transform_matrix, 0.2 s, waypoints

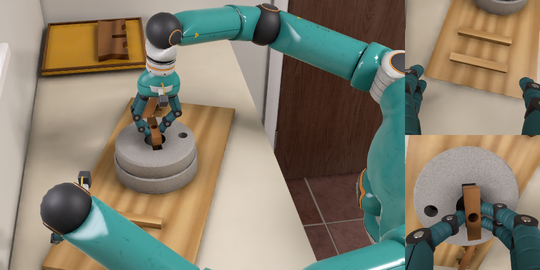R 616 -129 131, 13 3 -99, 93 34 13, 15, tips 0 -16 145, 12 16 146, -12 16 146. L 662 190 124, 6 -56 -82, -99 -11 -1, 126, tips 0 75 145, 12 -75 147, -12 -74 147. Base. Camera 394 862 878, 9 -79 -61, -99 -11 0
right matrix: -0.341 0.931 0.129 0.616 0.940 0.341 0.026 -0.129 -0.019 0.130 -0.991 0.131; gripper: 0.015; thumb: 0.000 -0.016 0.145; index: 0.012 0.016 0.146; middle: -0.012 0.016 0.146
left matrix: 0.084 -0.994 0.064 0.662 -0.821 -0.106 -0.562 0.190 0.565 -0.006 -0.825 0.124; gripper: 0.126; thumb: 0.000 0.075 0.145; index: 0.012 -0.075 0.147; middle: -0.012 -0.074 0.147
base: 0.000 0.000 0.000

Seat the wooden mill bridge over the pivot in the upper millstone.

right matrix: -0.341 0.931 0.128 0.616 0.940 0.341 0.026 -0.129 -0.019 0.129 -0.991 0.125; gripper: 0.001; thumb: 0.000 -0.006 0.142; index: 0.012 0.008 0.144; middle: -0.012 0.009 0.143
left matrix: 0.084 -0.994 0.064 0.662 -0.821 -0.106 -0.562 0.190 0.565 -0.005 -0.825 0.124; thumb: 0.000 0.076 0.145; index: 0.012 -0.075 0.146
